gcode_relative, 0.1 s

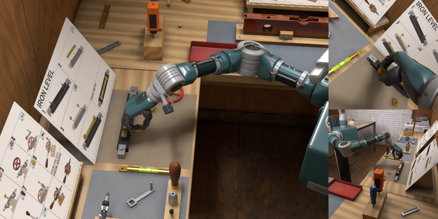R 639 115 83, 1 0 -100, 84 55 1, 20, tips 14 31 124, 24 65 125, 7 67 125, -10 43 56, -22 42 51. Base. Camera 29 1102 1426, 31 -60 -74, -89 -45 -1

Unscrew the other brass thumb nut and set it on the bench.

G91 G1 X-4.3 Y-1.9 Z-2.6 A0.2 B0.2 C-3.5 S4.8
